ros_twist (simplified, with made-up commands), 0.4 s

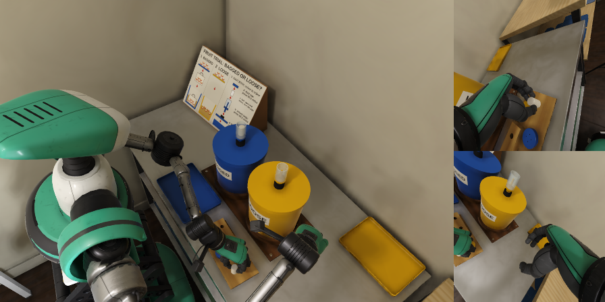R 469 -384 1085, -4 -2 -100, 86 50 -4, 44, tips 15 17 124, 24 76 125, 7 76 125, -10 40 66, -21 39 59. L 352 -267 853, 0 -1 -100, -80 60 0, 14, tips 15 -32 124, 24 -61 125, 7 -61 125, -10 -40 59, -21 -40 53. Base. Camera 154 -632 1898, 28 59 -76, 90 -43 0

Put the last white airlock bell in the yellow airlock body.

right_twist: {linear: {x: 0.000, y: 0.000, z: 0.000}, angular: {x: 0.00, y: 0.00, z: 0.00}}
right_gripper: {position: 0.044}
right_thumb: {thumb_x: 0.000, thumb_y: 0.000, thumb_z: 0.000}
right_index: {index_x: 0.000, index_y: 0.000, index_z: 0.000}
right_middle: {middle_x: 0.000, middle_y: 0.000, middle_z: 0.000}
right_ring: {ring_x: 0.000, ring_y: 0.000, ring_z: 0.000}
right_little: {little_x: 0.000, little_y: 0.000, little_z: 0.000}
left_twist: {linear: {x: 0.128, y: 0.074, z: 0.229}, angular: {x: 0.02, y: 0.00, z: -0.11}}
left_gripper: {position: 0.000}
left_thumb: {thumb_x: 0.002, thumb_y: -0.003, thumb_z: -0.001}
left_index: {index_x: 0.000, index_y: 0.005, index_z: 0.001}
left_middle: {middle_x: -0.002, middle_y: 0.003, middle_z: -0.002}
left_ring: {ring_x: 0.000, ring_y: -0.002, ring_z: -0.005}
left_little: {little_x: -0.001, little_y: -0.002, little_z: -0.002}
cmd_vel: {linear: {x: 0.000, y: 0.000}, angular: {z: 0.000}}
